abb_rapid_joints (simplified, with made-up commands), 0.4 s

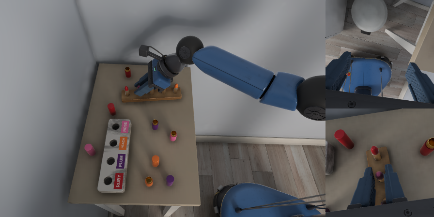R joints 44 21 69 27 -58 135, 570 -564 47, 64 -8 -76, -12 -99 0, 20. L joints -32 25 86 2 -105 -153, 519 -64 130, 7 -8 -99, -10 -99 7, 94. Torso joints 721. Camera 593 -148 612, -13 -50 -86, -98 18 5
T_ROB_R: MoveAbsJ [43.7,20.6,68.7,27.1,-58.2,135.3], v10, fine, tool0;
T_ROB_R: g_MoveTo 20.0;
T_ROB_L: MoveAbsJ [-31.7,25.2,85.8,2.0,-105.3,-153.3], v10, fine, tool0;
T_ROB_L: g_MoveTo 94.0;
Set_torso [721.0];

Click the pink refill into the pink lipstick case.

T_ROB_R: MoveAbsJ [43.6,20.5,69.4,26.9,-58.7,135.6], v10, fine, tool0;
T_ROB_R: g_MoveTo 0.0;
